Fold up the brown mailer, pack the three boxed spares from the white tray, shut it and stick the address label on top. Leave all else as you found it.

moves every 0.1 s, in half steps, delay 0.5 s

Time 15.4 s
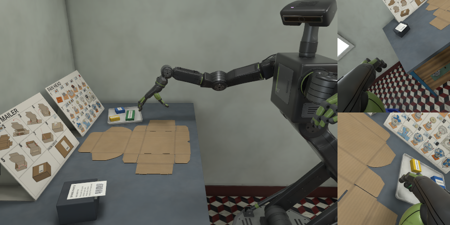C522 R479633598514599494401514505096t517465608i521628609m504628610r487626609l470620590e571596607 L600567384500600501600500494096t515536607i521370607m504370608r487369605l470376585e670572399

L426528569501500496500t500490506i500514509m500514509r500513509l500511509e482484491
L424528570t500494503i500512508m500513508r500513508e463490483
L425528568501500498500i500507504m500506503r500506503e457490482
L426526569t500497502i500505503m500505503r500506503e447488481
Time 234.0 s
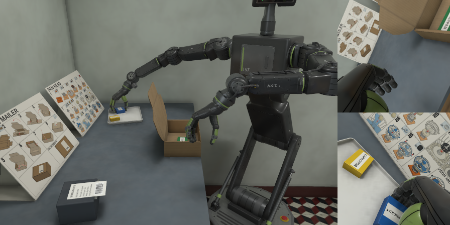C522 R423650646500600500407500463053t515510624i521579625m504577626r487577622l472590609e511567651 L529610456492596472589494455050t515486624i521421625m504421625r488420621l473418609e628557453

hold
hold
R504480499l500499500
R504462499
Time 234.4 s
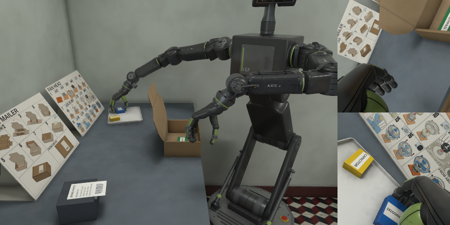C522 R423650646500600500407500463050t516513624i521578625m504578625r487578622l472589609e511567651 L529610456492596472589494455050t515486624i521421625m504421625r488420621l473418609e628557453

R504454499
R504458499l500499500
R502474499
R502490499
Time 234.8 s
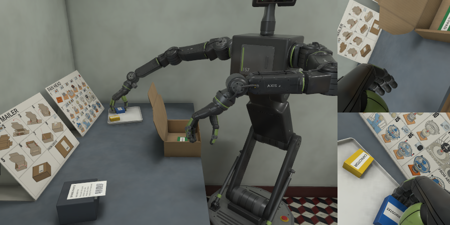C522 R423649646500600500407500463050t516513624i521578625m504578625r488578622l472587609e511566652 L529610456492596472589494455050t515486624i521421625m504421625r488420621l473418609e628557453

hold
Rt499522496l500499500
R507490498
R521466483501504490500
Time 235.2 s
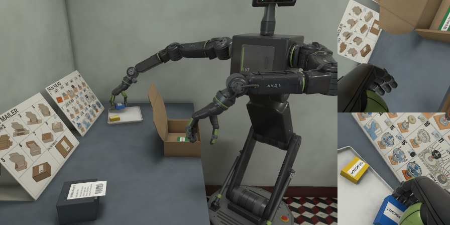C522 R423641646500600500407500463050t516513624i521578625m504578625r488578622l472585609e513562655 L529610456492596472589494455050t515486624i521421625m504421625r488420621l473418609e628557453

R540444468504506480500
R556448456506508473500
R564464450507510469500
R565474448507512467500
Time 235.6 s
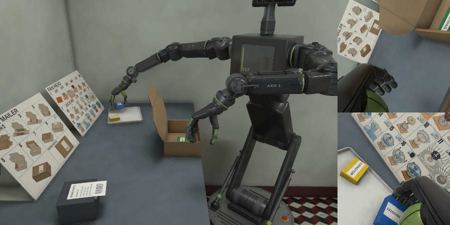C522 R423641646500600500407500463050t515513624i521578625m504578625r488578622l472584609e513561656 L529610456492596472589494455050t515486624i521421625m504421625r488420621l473418609e628557453

R565478448508512465500
R565478448506510464500
R567478446506510464500
R569478447506510464500
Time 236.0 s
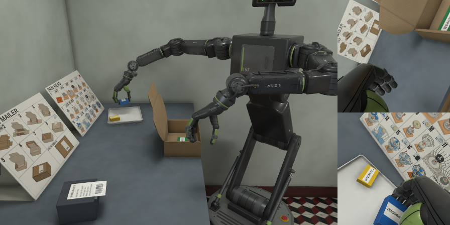C522 R434631637519598503407519469050t515513624i521578625m504578625r488578622l472584609e517555661 L529610456492596472589494455050t515486624i521421625m504421625r488420621l473418609e628557453

R568478444506510464500
R568480444506510464500
R570480445506510464500
R572478444506510464500
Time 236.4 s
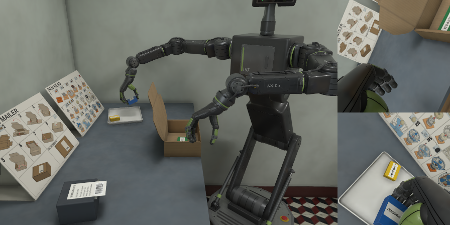C522 R449627626544590506413544479050t515513624i521578625m504578625r488578622l472584609e517554660 L529610456492596472589494455050t515486624i521421625m504421625r488420621l473418609e627557453

R576476445506510464500
R584474445506508471500
R589472448504506478500
R594470454503504488500
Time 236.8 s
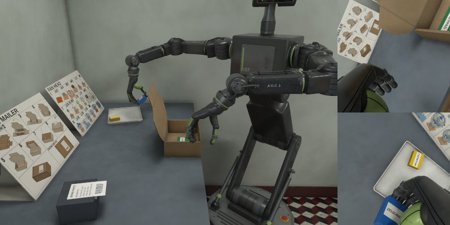C522 R464622614565575505425565488050t515513624i521578625m504578625r488578622l472584609e514555657 L529610456492596472589494455050t515486624i521421625m504421625r488420621l473418609e627557453

R597468457501502498500
R601466460498502506500
R599468459499500512500
R592474447499500518500
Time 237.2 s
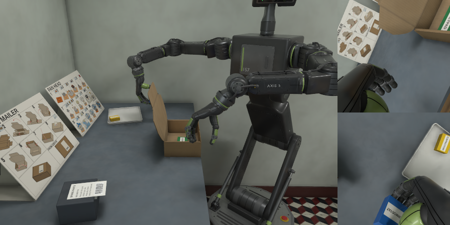C522 R482617603580560504440580496050t515513624i521578625m504578625r488578622l472584609e513556656 L529610456492596472589494455050t515486624i521421625m504421625r488420621l473418609e627557453

R582480432500500523500
R563492418501502527500e462510458
R543504406500504531500e447512431
R526512399500504531500e439516408
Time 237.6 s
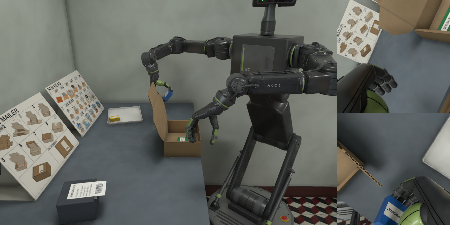C522 R503610594577564503436577498050t515513624i521578625m504578625r488578622l472584609e517553662 L529610456492596472589494455050t515486624i521421625m504421625r488420621l473418609e627557453

R516518399500504531500
R512520399501504534500
R512520399501504534500
R512522399499506533500
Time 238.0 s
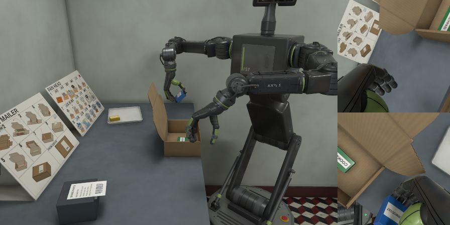C522 R516609576561579502421561499050t515513624i521578625m504578625r488578622l472584609e511555653 L529610456492596472589494455050t515486624i521421625m504421625r488420621l473418609e627557453

R512522399498506535500
R512522399500504535500t501522496m501493498r500496499l500499500e497512358
R512522399501504534500e507486359
R510520399499506533500e522472357
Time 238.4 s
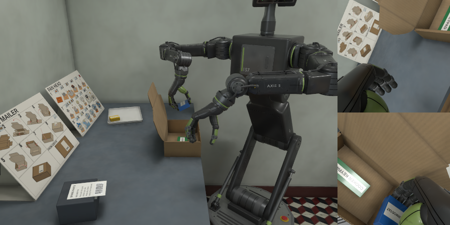C522 R517614554540592501408540501050t515513624i521578625m504578625r488578622l472584609e499560627 L529610456492596472589494455050t515486624i521421625m504421625r488420621l473418609e627557453

R510518407500504531500e533474370
R508510444500502521500e524484422
hold
R499500504
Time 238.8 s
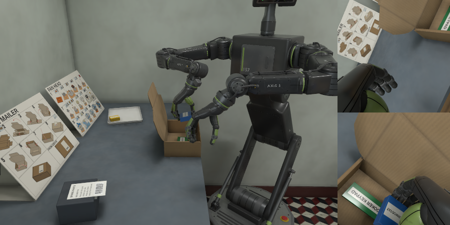C522 R519620531515599500401515505050t515513624i521578625m504578625r487578622l472583609e498562596 L529610456492596472589494455050t515486624i521421625m504421625r488420621l473418609e627557453

R498498506498500499500
R497504503
R487530502
R476556504
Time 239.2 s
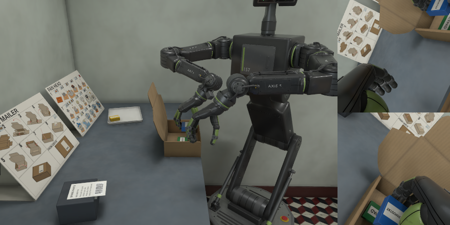C522 R519623517500600500400500507050t516513624i521578625m504578625r487578622l472583609e503558577 L529611456492596472589494455050t515486624i521421625m504421625r488420621l473418609e628557453

R476560504
R482556505e501522504
R491548504
R497542503
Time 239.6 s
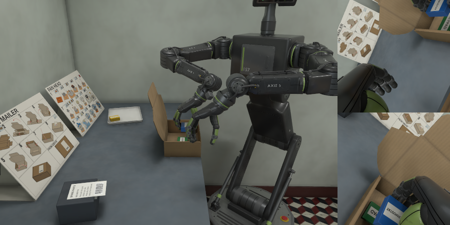C522 R518626518500600500400500507050t516513624i521578625m504578625r487578622l472583609e503559578 L529610456492596472589494455050t515486624i521421625m504421625r488420621l473418609e627557453

R499540502
R499538502
R499522502
hold
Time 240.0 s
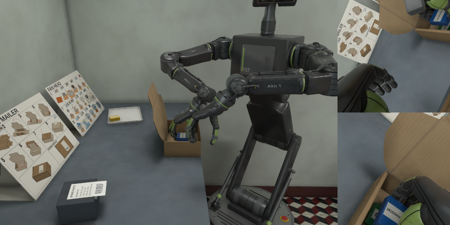C522 R513639518500600500400500507050t516513624i521578625m504578625r487578622l472583609e503565579 L529611456492596472589494455050t515486624i521421625m504421625r488420621l473418609e627557453

hold
Rt500518498i499491499m500495499r500498500l500499500
Rt500506500i500497500m500498500r500499500
Rt500499500i500501500m500501500r500501500l500501500
